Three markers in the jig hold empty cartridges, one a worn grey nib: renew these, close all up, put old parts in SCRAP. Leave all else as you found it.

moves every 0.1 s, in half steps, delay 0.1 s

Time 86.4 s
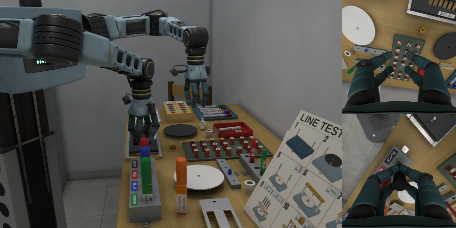C517 R477588478500600500569500572000t519495631i519507631m481508631r481495631e441508415 L521568511500600500472500596026t519521631i519479631m481480631r481520631e485500578

R498498499500518500500
R498498499500560500500t499527480i500460464m500461464r500539463
R498498499500604500500t499525482i500461466m500462467r500538466
R496498499500636500500t499527480i500459462m500461464r500539462
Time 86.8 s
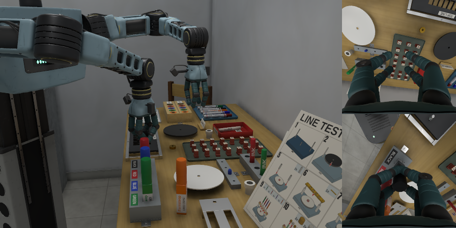C517 R477588478500600500579500561000t519499628i519505630m481504629r481498630e441508415 L521568511500600500472500596026t519521631i519479631m481480631r481520631e485500578

R496498499500650500500t499529477i500456455m500458457r500542455
R496498499500656500500t499531473i500454447m500456450r500544448e503490505
R498498499500658500500t499533470i500453443m500455446r500545444
R498498499500658500500t499532471
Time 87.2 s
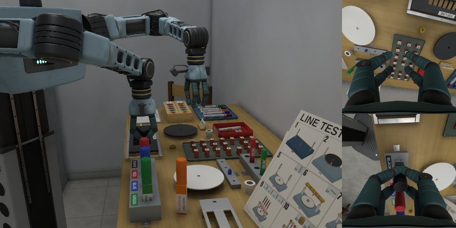C517 R477588478500600500599500488000t519500627i519506631m481504629r481498629e441506416 L521568511500600500472500596026t519521631i519479631m481480631r481520631e485501578

R498498499500658500500
R496500499500658500500
R496500499500658500500i500452442
R496498499500658500500
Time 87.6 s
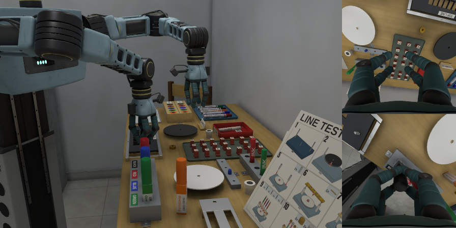C517 R477588478500600500558500418000t519501627i519507631m481504629r481499629e441506416 L521568511500600500472500596026t519521631i519479631m481480631r481520631e485501578

R496498499500658500500
R498498499500658500500
R498498499500658500500
R498498499500658500500i500451441
